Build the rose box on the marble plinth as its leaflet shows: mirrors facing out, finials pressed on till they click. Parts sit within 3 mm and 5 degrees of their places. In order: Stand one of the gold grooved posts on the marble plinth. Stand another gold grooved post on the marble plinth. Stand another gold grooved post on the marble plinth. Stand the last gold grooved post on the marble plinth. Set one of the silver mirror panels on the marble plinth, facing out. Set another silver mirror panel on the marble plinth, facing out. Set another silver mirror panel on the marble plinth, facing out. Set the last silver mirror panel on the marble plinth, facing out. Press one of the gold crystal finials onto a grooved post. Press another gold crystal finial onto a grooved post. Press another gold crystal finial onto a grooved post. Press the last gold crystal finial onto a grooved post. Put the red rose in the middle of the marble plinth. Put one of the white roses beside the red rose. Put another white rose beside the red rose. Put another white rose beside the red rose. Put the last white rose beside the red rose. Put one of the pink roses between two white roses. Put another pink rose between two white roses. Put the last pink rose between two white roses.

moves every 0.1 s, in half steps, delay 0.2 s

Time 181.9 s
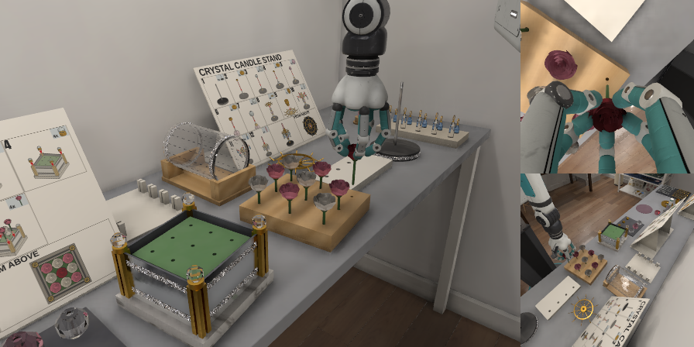C524 R546571433500600500556500417031t500477646i522493645m514519645r486519646l478493645e560408427

R494486492
R479466479
R456448461
R431438442
R412444425500502500500
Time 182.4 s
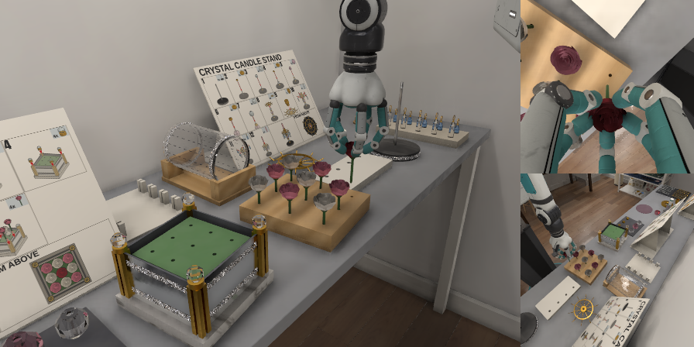C524 R543568431500600500556500417031t500477645i522493645m514519645r486519646l478493645e561406423

R400460415
R397474413
R394482412
R396486411497502499500
R397486413
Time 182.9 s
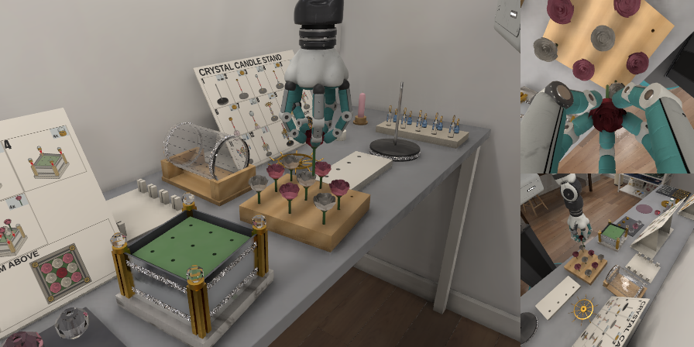C524 R519556412500600501556501417031t500477645i522493645m514519645r486519646l478493645e562401406

R397484413
R396484411
R400484415499502503500
R411486424
R428498440
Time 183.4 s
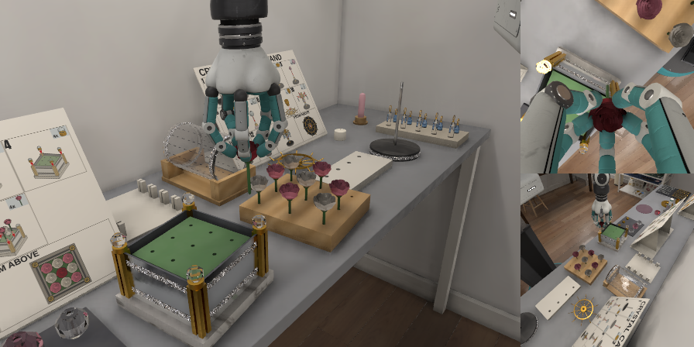C524 R490552387501600500555500416030t500477645i522493645m514519645r486519646l478493645e552409393

R450518458
R471534477
R488540490m484477483l527507484
R499532498
R505516502
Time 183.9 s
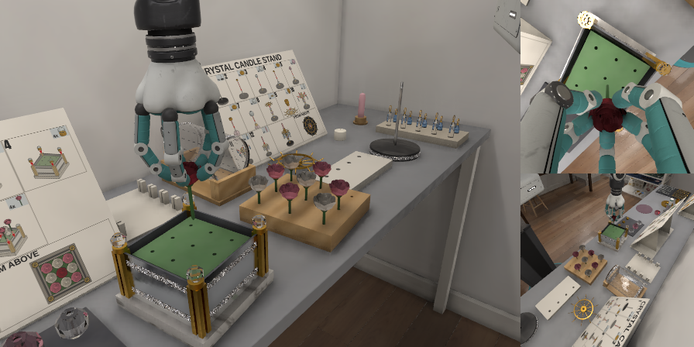C524 R472555373501600501554500416030t500477645i522493645m514519645r486519646l478493645e544421385

hold
hold
hold
R500514500
R499528498
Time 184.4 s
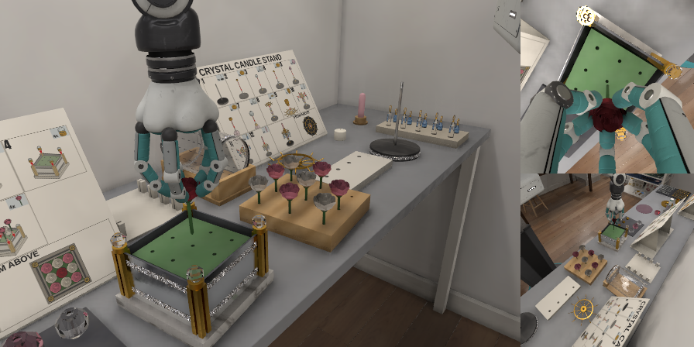C524 R472560372500600500554500416031t500477645i522493645m514519645r486519646l478493645e542423385

R502528499
R503516501
R503506501
R503500501
hold
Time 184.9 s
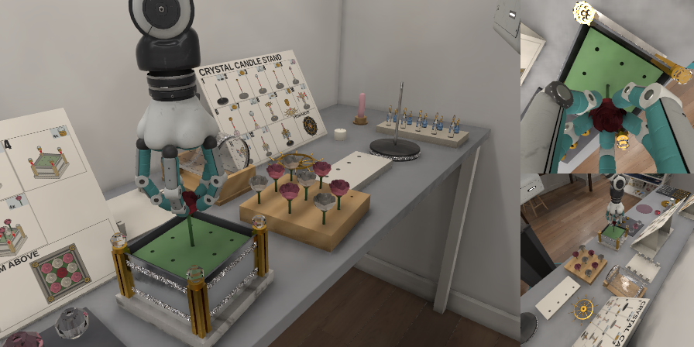C524 R471565372500600500554500416031t500477645i522493645m514519645r486519646l478493645e540427385

hold
R503526501
R503552501t500516491i479507488m487482488r514481487l520505489
R503552501t500506498i492502497m495494497r505493497l507502497
R501534502t500499500i500500501m500500501r500500501l500500501
